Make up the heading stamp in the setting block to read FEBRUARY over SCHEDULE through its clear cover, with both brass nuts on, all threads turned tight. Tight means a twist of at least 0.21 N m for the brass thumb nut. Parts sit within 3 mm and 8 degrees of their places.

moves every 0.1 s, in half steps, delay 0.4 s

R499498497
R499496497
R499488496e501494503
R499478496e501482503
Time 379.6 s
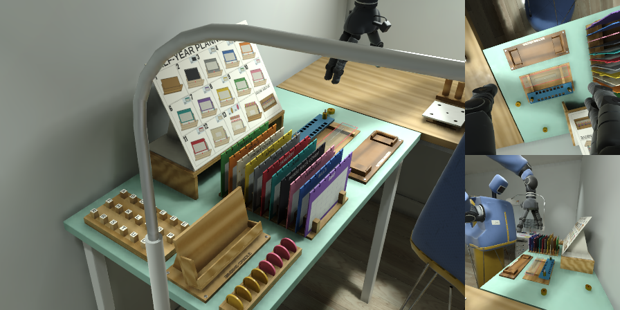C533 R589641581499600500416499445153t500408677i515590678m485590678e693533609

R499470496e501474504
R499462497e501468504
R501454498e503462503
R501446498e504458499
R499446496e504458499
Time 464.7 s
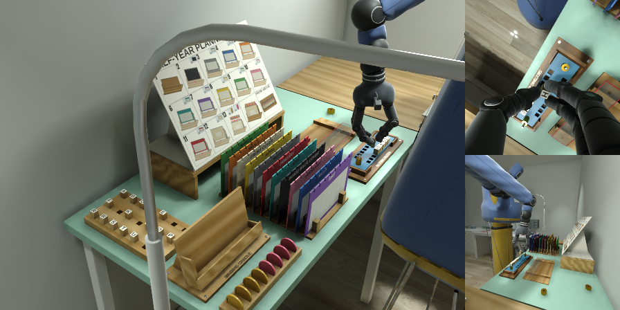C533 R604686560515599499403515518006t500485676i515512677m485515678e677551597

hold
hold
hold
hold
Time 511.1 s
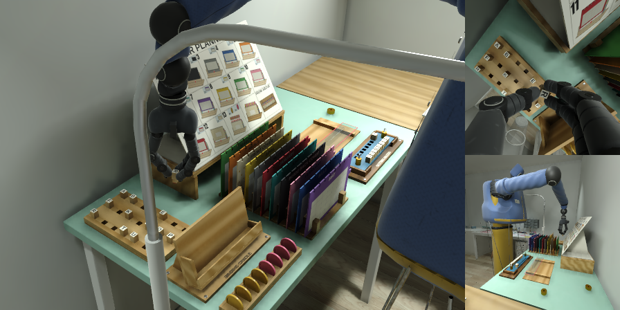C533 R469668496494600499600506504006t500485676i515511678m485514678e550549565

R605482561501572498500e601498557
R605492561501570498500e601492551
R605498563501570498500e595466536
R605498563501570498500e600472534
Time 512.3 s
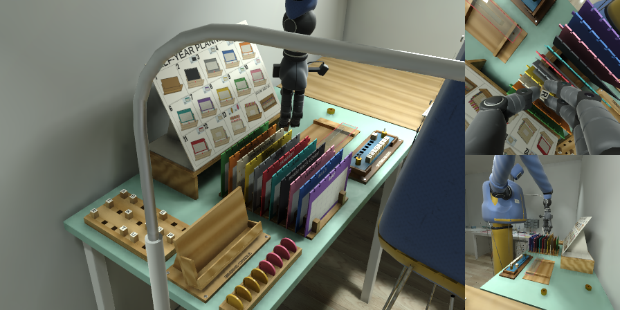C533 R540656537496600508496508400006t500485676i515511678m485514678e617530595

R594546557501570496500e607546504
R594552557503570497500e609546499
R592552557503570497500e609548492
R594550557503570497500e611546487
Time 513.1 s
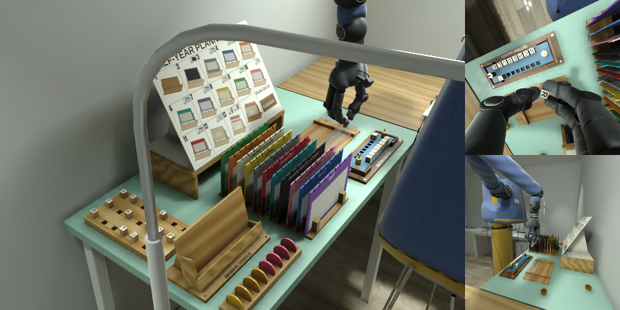C533 R587673567509599506407511466005t500485676i515511677m485514678e673547598

R537540522503538499500
R521534512501528498500
R508524503501518498500
R501512496501510498500
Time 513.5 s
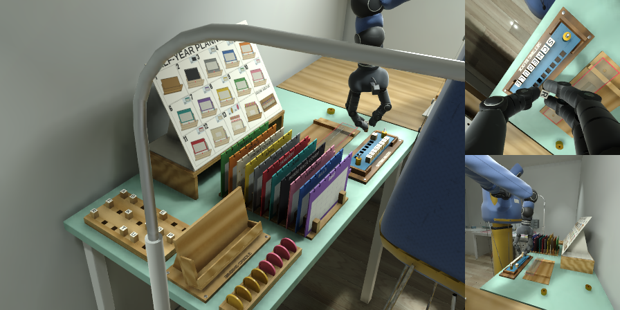C533 R605684578513599501401512511005t500485676i515511677m485514678e690554594

R499502496502504501500
hold
hold
R501496498
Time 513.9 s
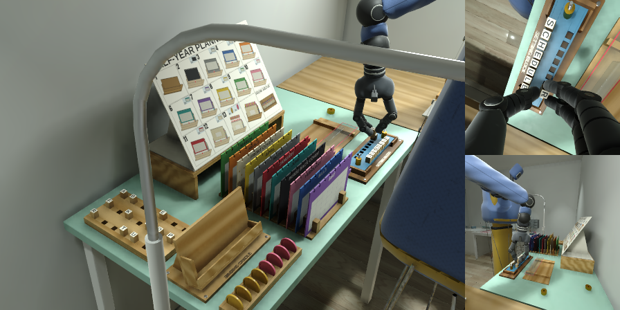C533 R609691581514599499405514529005t500485676i515511677m485514678e691557593

hold
R499496497
R497494497
hold
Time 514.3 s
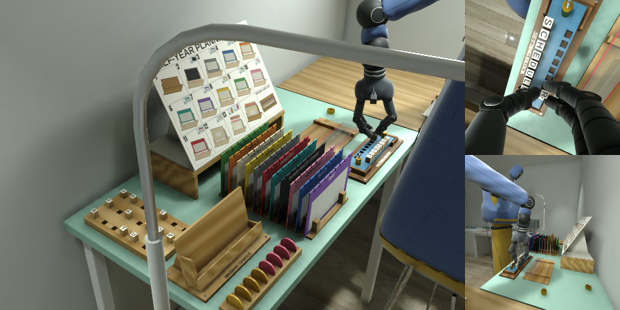C533 R609691581514599499406513531005t500485676i515511677m485514678e692557593

hold
hold
R499504496500498500500
R499508496
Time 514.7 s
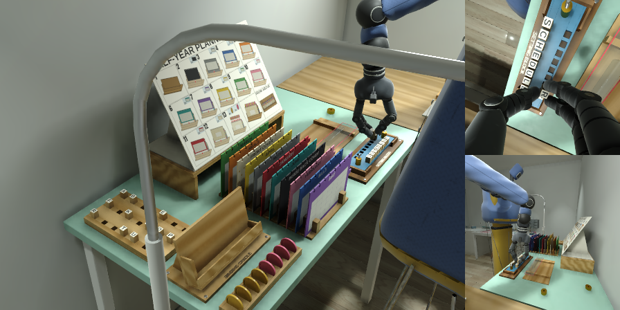C533 R609691581514599499406513531005t500485676i515511677m485514678e692557593

R499508496502498501500
R501508498
R501506496
R499504496
R499504497
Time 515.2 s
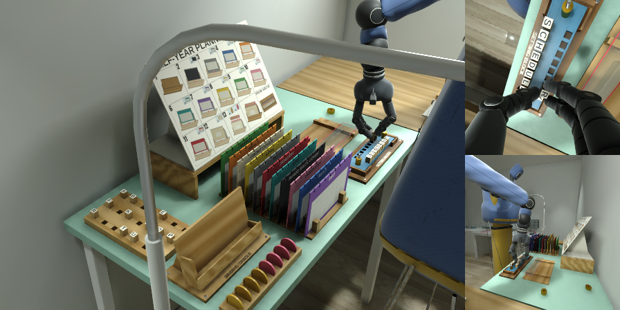C533 R608692581514599499406513530005t500485676i515511677m485514678e691557594

R501504498
R501502498
hold
hold
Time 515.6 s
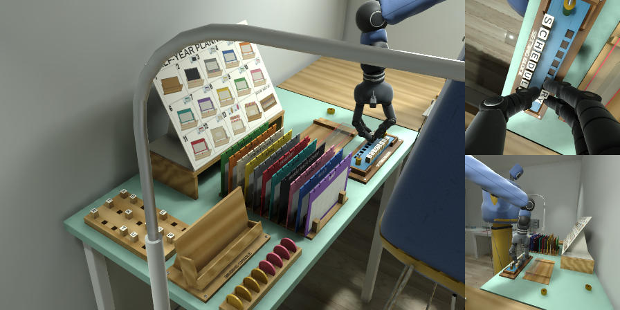C533 R609694581513599500405513530005t500485676i515511677m485514678e690558594

Rt500503499
Rt500501500i500499500m500499500
Rt500499500i500501500m500501500
Rt500498500i500503500m500502500
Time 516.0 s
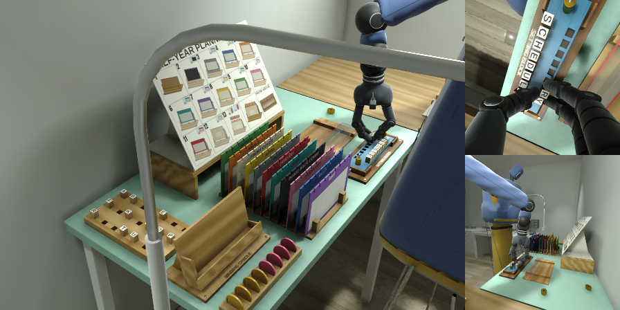C533 R609695581513599500405513530005t500485676i515511677m485514678e690559594

Rt500496500i500504500m500503500
Ri500504500m500504500
Ri500504500
Ri500504500
R499494496t500498500i500505500m500502499
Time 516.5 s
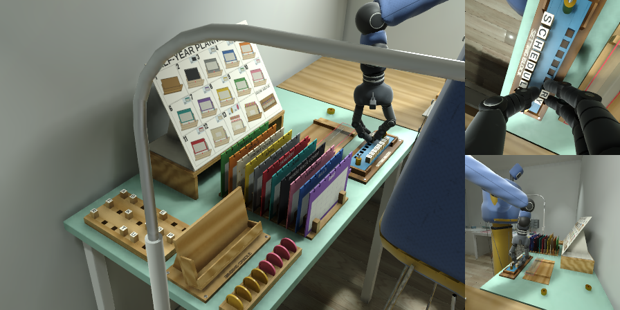C533 R609695581513599500405513530009t500483676i515512677m485516679e690559594

R499480496
R498464495500496500500t500498500i500503501
R479452482500480500500m500501500
R458446464500462500500e462478512
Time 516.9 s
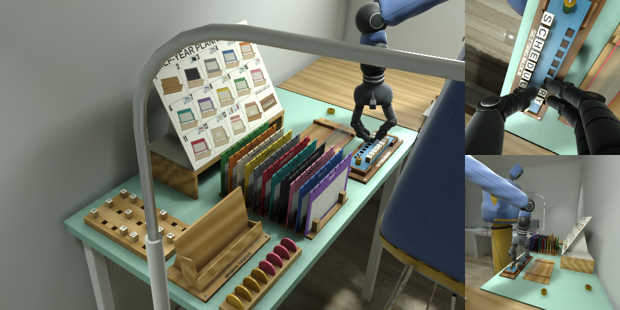C533 R609695581513599500405513530015t500480676i515516677m485519679e690559594

R436444447500442500500e438466520
R423440436499428502500
R418438432499424502500
R418438432499422502500e410464514
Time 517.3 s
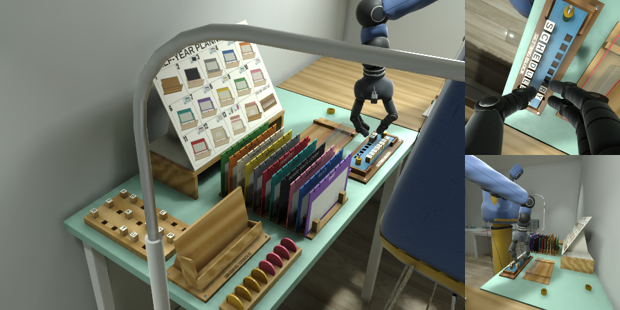C533 R607689579513599501403512523020t500478676i515521678m485520678e690557594

R418438432497422501500e411458511
R416438432497422501500e413460507
R416446432497422501500e409466504
R413456428496420501500e406470500
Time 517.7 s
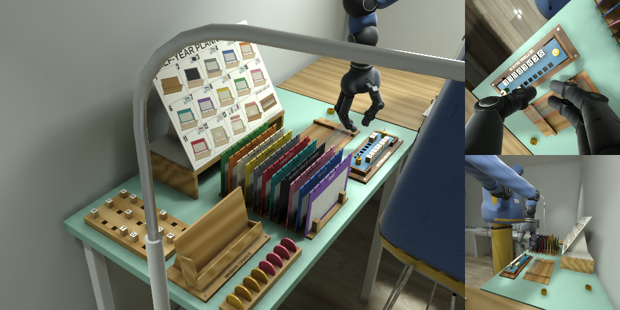C533 R588674565509599508407511465020t500478676i515521678m485520678e667547599

R407472426496420501500e398478495
R406484426497422501500e395486492
R406490424497422501500e394494487
R406496424496422501500e394498481
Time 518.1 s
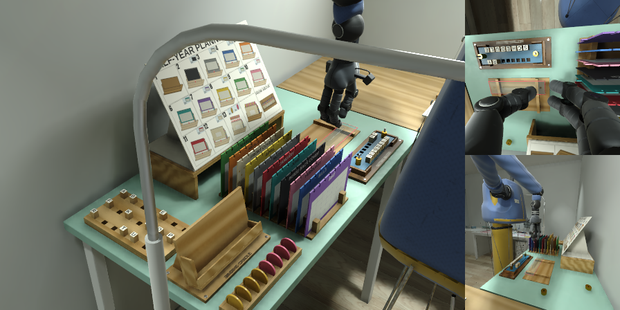C533 R572663552503599511438510422020t500478676i515521678m485520678e650539600

R404498423496422501500e397500478
R406496426497422501500e399502472
R404496423497422501500e401502469
R406496426498424499500e404502465
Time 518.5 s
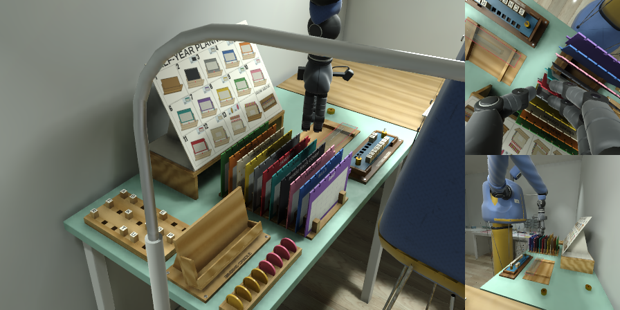C533 R551659536498600509495509401020t500478676i515521678m485520678e623534597

R404498425498422499500e402502458
R402498422498420499500e406500455
R404500425498420499500e406504449
R406506426498422499500e408500443
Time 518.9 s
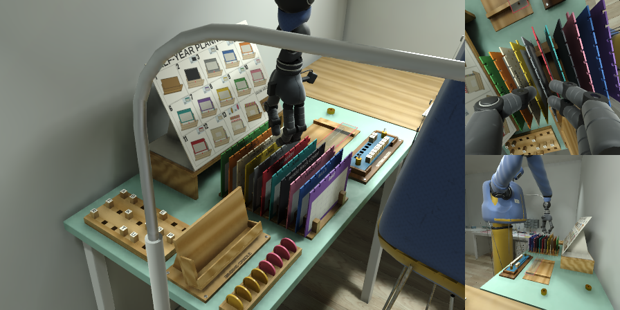C533 R529659519495600505553507415020t500478676i515521678m485520678e597533590

R404512425500422500500
R406520426500422500500
R407524426500422500500
R409530429500422500500e413508422
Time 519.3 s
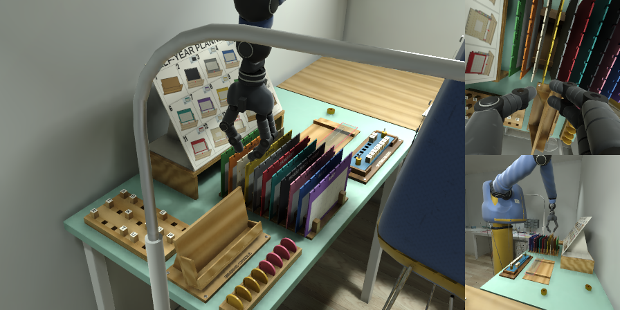C533 R507659502496600501592504461020t500478676i515521678m485520678e573532579

R417546434502422501500
R427564442501424503500
R447576458501432503500
R461576471501440503500
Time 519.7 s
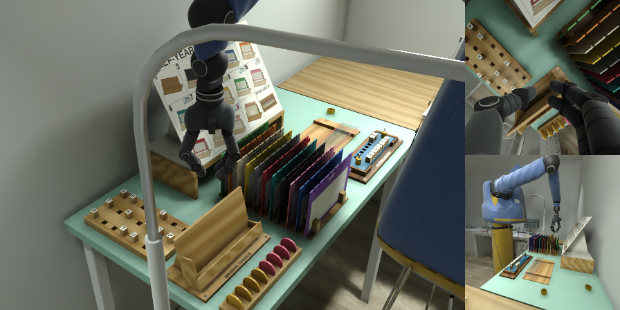C533 R486664486498600498598502521020t500478676i515521678m485520678e550533562

R473568480501450503500
R482554485501460503500
R489538490501472503500
R494526494501482503500
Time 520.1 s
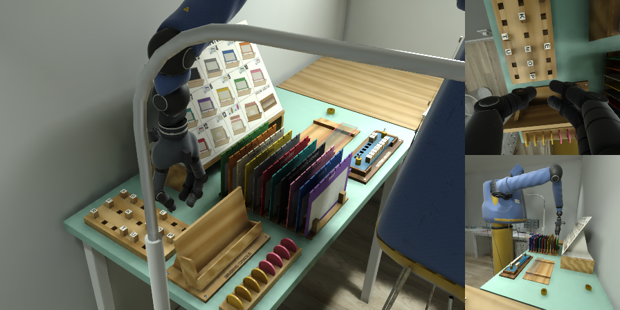C533 R470677473500600499570501571020t500478676i515521678m485520678e533538544

R497512497502490501500
Re498498495
hold
hold
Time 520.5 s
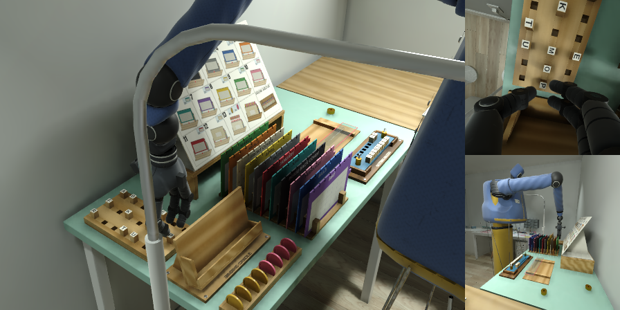C533 R464691469500600500543501590020t500478676i515521678m485520678e526545536

hold
hold
R503500497
R503502497
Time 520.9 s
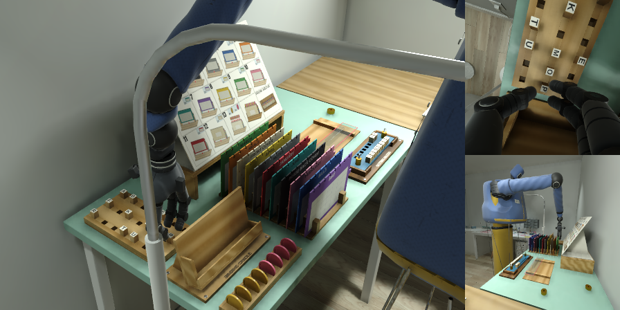C533 R464692469500600500540500592020t500478676i515521678m485520678e526544535

hold
hold
hold
R501510498
R501522496
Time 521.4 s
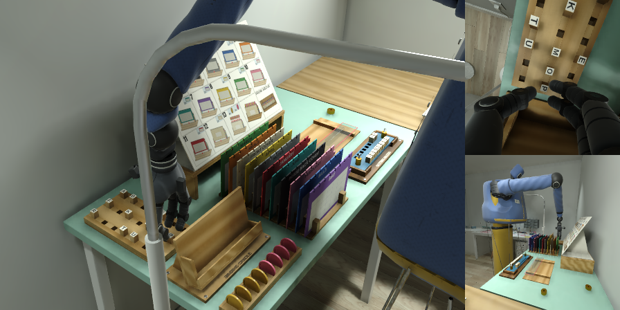C533 R464692469500600500540500592020t500478676i515521678m485520678e526545535

R501526496
R499524497t500504500i500495500m500497500
R499514497m500496500
R501504498t500504500i500494500m500496500
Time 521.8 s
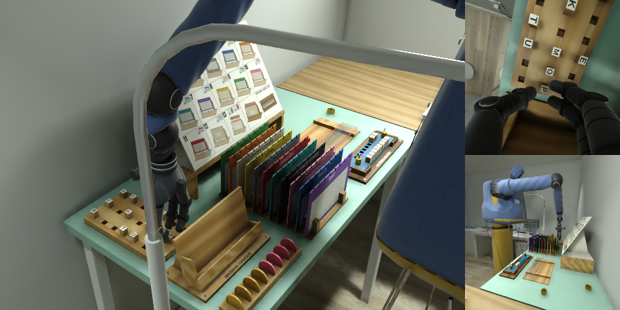C533 R464694469500600500540500592020t500478676i515521678m485520678e525546535

R501500498t500504500i500496500m500496500
R501502496t500501500i500499500m500499500
R507502492t500504499i500497499m500498499
R516502486t500505499i500496499m500497499
